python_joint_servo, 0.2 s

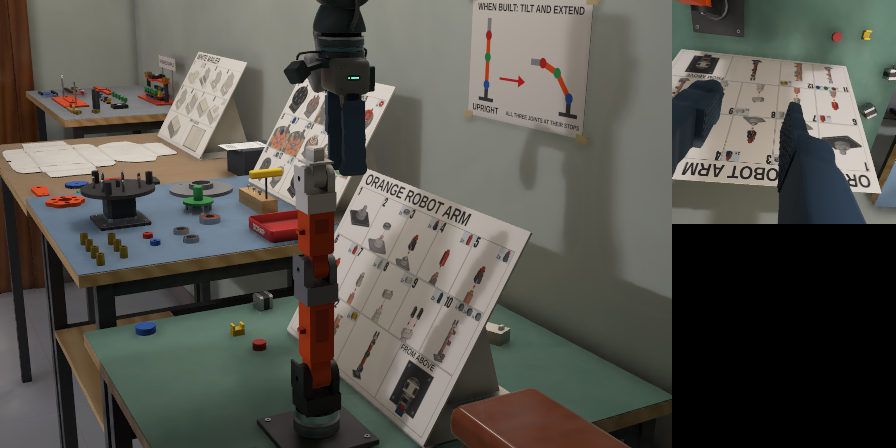R joints 5 54 71 0 55 5, 711 -57 319, 0 0 -100, 18 98 1, 52. Torso joints 319. Base. Camera 166 -1124 567, 43 86 -27, 89 -45 0
arm.servo_j([0.087, 0.941, 1.242, 0.007, 0.953, 0.095])
arm.gripper.move(0.052)
torso.move(0.319)
base.move(0.000, 0.000, 0.000)

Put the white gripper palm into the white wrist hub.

arm.servo_j([0.087, 0.939, 1.244, 0.007, 0.953, 0.094])
base.move(0.043, -0.010, -0.001)
